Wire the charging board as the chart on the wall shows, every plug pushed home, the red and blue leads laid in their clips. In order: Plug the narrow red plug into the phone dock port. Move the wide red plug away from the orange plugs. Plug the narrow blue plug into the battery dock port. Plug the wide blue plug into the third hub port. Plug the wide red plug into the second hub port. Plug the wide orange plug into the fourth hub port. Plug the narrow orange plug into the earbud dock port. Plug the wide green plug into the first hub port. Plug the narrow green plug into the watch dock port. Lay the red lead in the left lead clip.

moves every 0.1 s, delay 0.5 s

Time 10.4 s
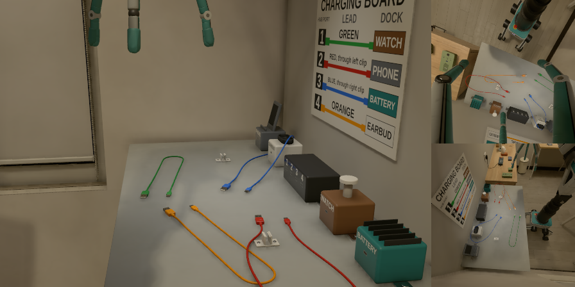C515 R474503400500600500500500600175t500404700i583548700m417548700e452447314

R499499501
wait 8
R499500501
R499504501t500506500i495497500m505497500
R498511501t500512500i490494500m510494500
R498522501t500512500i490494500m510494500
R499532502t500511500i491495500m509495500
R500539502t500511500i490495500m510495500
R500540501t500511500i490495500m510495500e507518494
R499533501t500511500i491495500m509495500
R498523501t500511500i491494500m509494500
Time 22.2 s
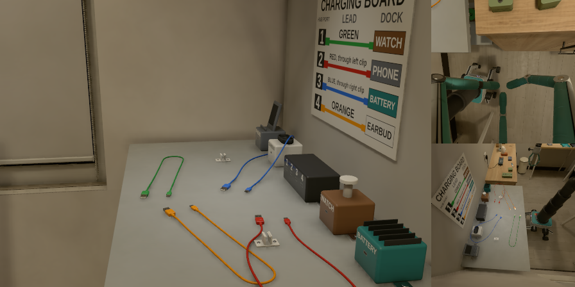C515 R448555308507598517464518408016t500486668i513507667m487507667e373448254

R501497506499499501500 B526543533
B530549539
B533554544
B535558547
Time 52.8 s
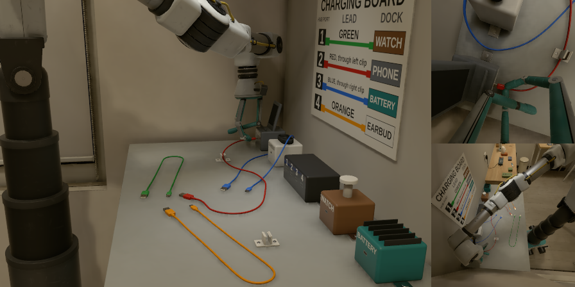C515 R525586561507599490400507504041t500563646i508506670m497508670e489496486

R502498499
R502498499
hold
R503498500
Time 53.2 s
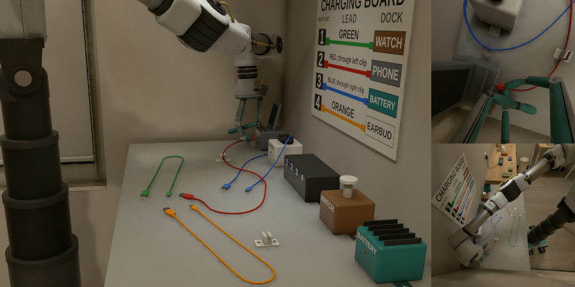C515 R525586561507599491400507504041t500563646i509506670m497507670e489496485

hold
hold
R506497500500505503500
R508496500499509505500
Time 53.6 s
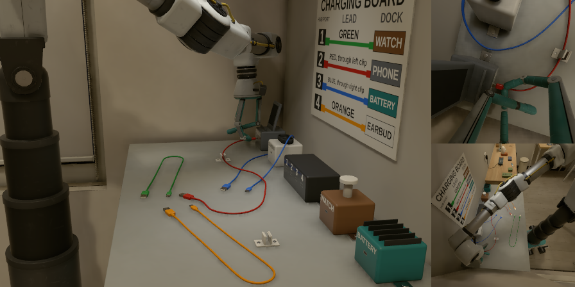C515 R524586561507599491400507505039t500563646i508503670m496505670e490497485

R509496501499509505500
R509497501
R511498502
R512498502
hold
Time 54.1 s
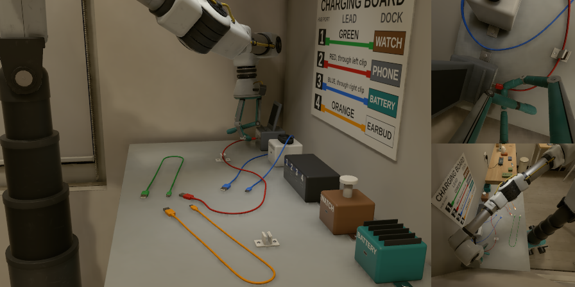C515 R524586561506599490400507505039t500563646i507503670m496505670e490497485

R510498502
hold
hold
hold
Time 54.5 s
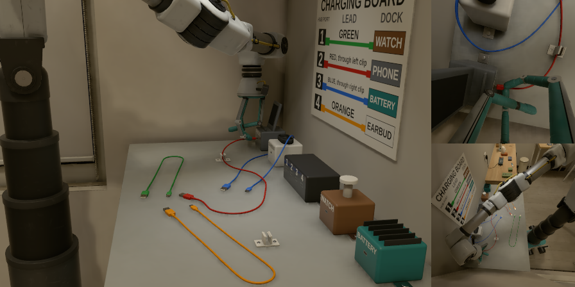C515 R525585561501599489401502513041t500563646i509503670m498508670e489494488

R507498502
R506498502
R504498502
R502498502
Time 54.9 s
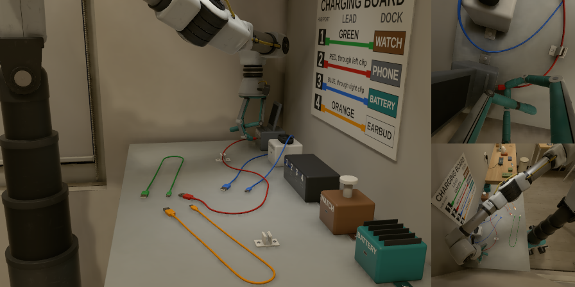C515 R526585561501599489401502513043t500563646i511504671m500510670e489494489

R501498502
R501498501
hold
hold
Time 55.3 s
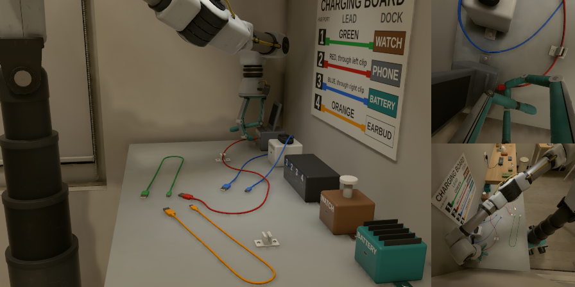C515 R526585561501599489401502513043t500563646i511504671m500510670e489494488

R503498502
hold
hold
R505499504498514502500
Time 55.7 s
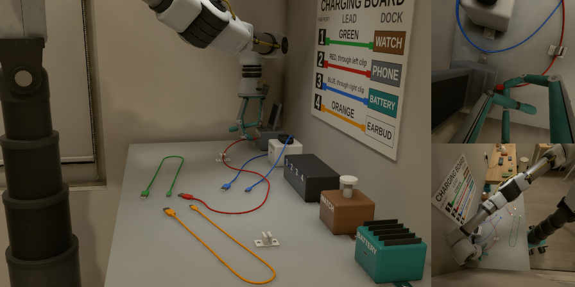C515 R525585561501599489401502513041t500563646i510501670m499507669e489495488

R507500505497527504500
R507500505497527504500
R508500503498517502500
R511499501
R513498500
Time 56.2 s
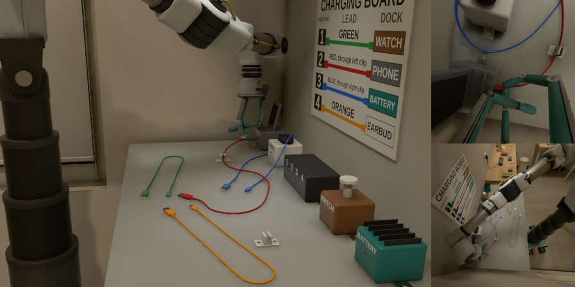C515 R525585560501599489401502513040t500563646i510501670m499507669e489495488

R512497499
hold
hold
hold
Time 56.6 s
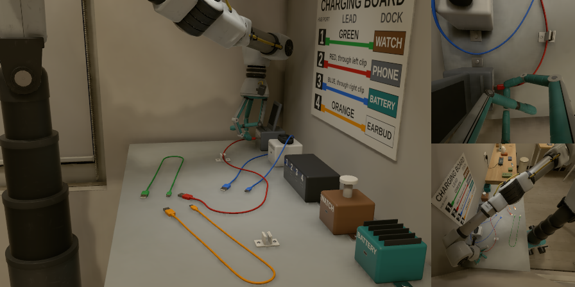C515 R524586562494599487407499538042t500563646i511502670m500508669e486488497

hold
R502498497e501494502
R503498496e503493501
Re503494500
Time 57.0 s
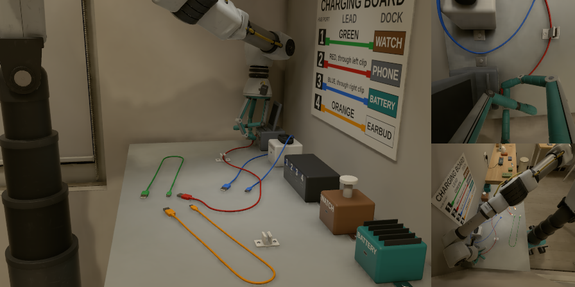C515 R528586563494599487408500540037t500563645i503496667m503505666e484482503

hold
hold
hold
hold
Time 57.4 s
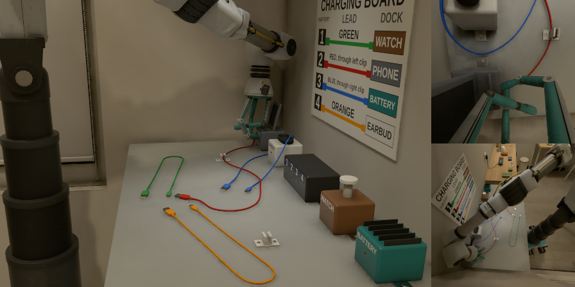C515 R528586563494599487408500539037t500564645i503496667m503506666e484481503

R504497496t500460518i502506501m494499501e504507493
R500497495t500429518i507508501m488502501e505516487
R496499493t500427516i511510500m485504501e506526479
R498502486t500443512i508508500m489502500e509527473
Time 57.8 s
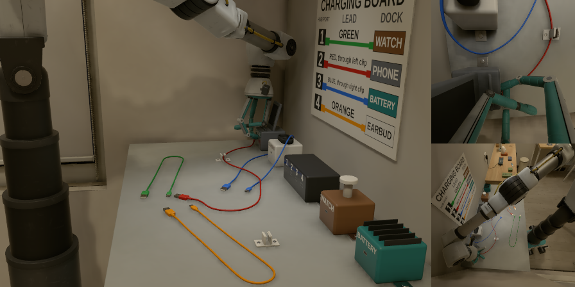C515 R528586563494599487408500539037t500564645i503496667m503506666e484480503

R503499482500498503500t500460509m494500500e513515475
R505496480500496506500t500475507e513504482
R502493486501491506500t500481508m500499500e512502483
R498491487501486505500t500484508e512502483
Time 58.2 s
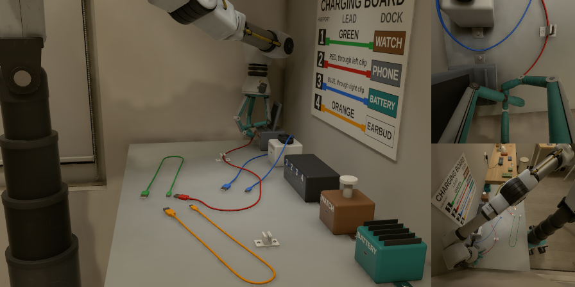C515 R525585565495599487408501540019t500532651i507502667m495507667e484483502

R494490486500478501500t500487508e512505477
R490487488501471498500t500490507
R486485489502467496500t500495505
R483483490504465494500t500503502
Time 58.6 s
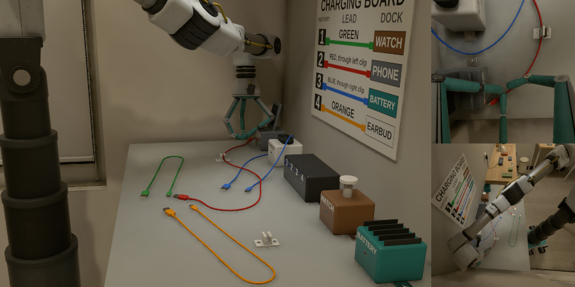C515 R521586562502599487408507538014t500490660i513507667m487508667e486496491

R482483490505465493500t500508499
R483483491506465493500t500508498
R484484492506466494500
R485485492507468495500t500503499
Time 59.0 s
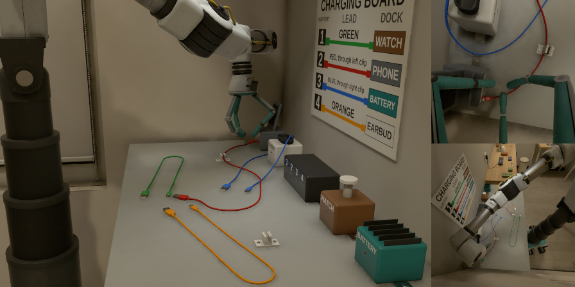C515 R520582558508599488401509514023t500476669i513507667m487508667e490499481

R488488494506474496500
R491491495504482497500
R495495498502490499500
hold
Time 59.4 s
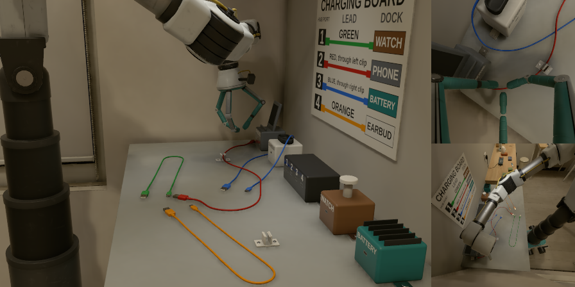C515 R516577555519598500405518474018t500483668i513507667m487508667e495502468

hold
hold
R499502500498498502500
R500505501496495506500
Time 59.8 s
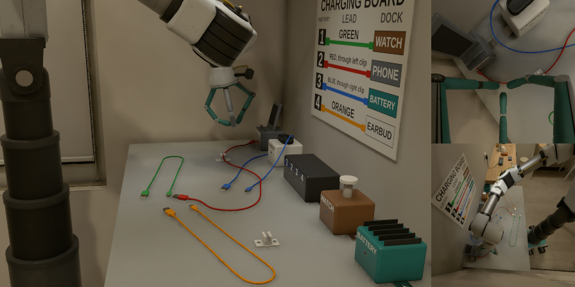C515 R512573554522597513418525449017t500485667i513507667m487508667e499502456

R502510501492491511500
R503514502490488514500
R503514502490489514500
R501511502492491511500
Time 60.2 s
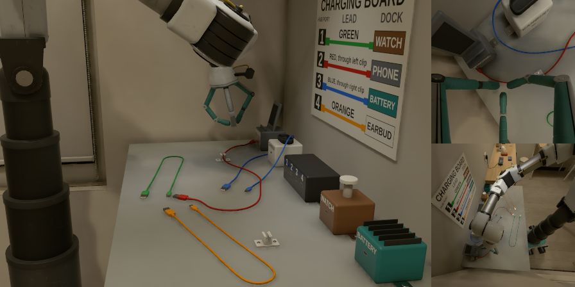C515 R512573554521597514419525447017t500485667i513507667m487508667e499501455

R500505501495495506500
hold
R499499499499499500500
R499499500
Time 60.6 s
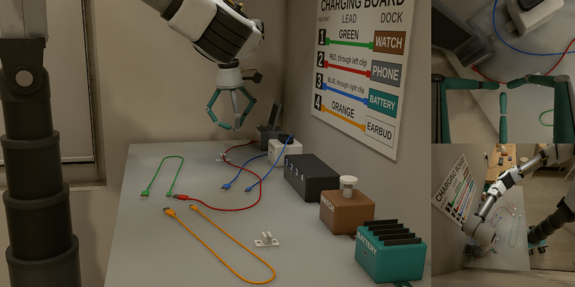C515 R512577554508600506423510437017t500485667i513507667m487508667e499500459

hold
Rt500507506
hold
Rt500507505
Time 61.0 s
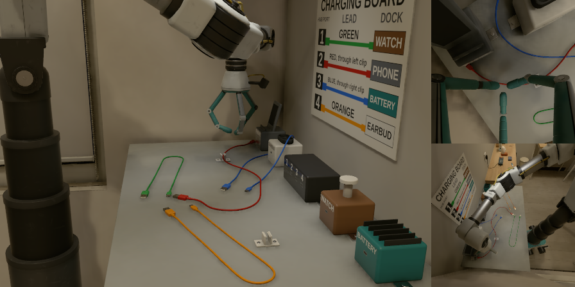C515 R512579554500600500426500432017t500485667i513507667m487508667e498499465

Rt500507505
Rt500507505
Rt500507505
Rt500508504
Rt500508504
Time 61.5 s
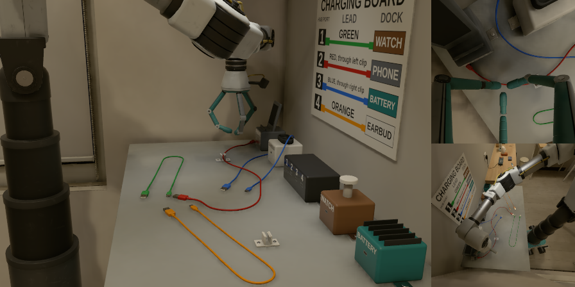C515 R512579554500600500427500432013t500491673i513507667m487508667e498499465

Rt500508504
Rt500506504
Rt500501505
Rt500497506
